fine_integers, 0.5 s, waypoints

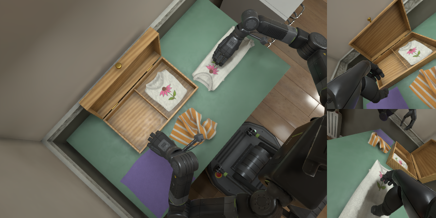R 517 -216 827, 0 3 -100, 0 100 3, 76, tips 15 1 124, 21 92 125, 4 92 125, -13 93 122, -27 94 107. L 471 287 982, 1 0 -100, -100 0 -1, 33, tips 15 -23 124, 21 -70 125, 4 -71 125, -13 -70 121, -28 -73 109. Base. Camera 444 323 2115, 10 -12 -99, -75 -66 0
51713,-21642,82749,-3,-31368,-524,7596,1529,130,12409,2135,9211,12503,407,9240,12512,-1272,9289,12196,-2734,9385,10735,47075,28710,98190,-22196,22199,-88,3277,1500,-2277,12401,2095,-7038,12512,363,-7069,12489,-1261,-7048,12132,-2774,-7313,10893,0,0,0

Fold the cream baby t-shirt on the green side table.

51814,-21682,79770,3,-31410,-629,7575,1485,174,12398,2129,9134,12531,412,9260,12513,-1278,9309,12195,-2735,9381,10738,47088,28729,98175,-22200,22202,-87,3309,1497,-2287,12402,2108,-7048,12496,386,-7140,12478,-1259,-7053,12129,-2765,-7319,10891,4,2,2
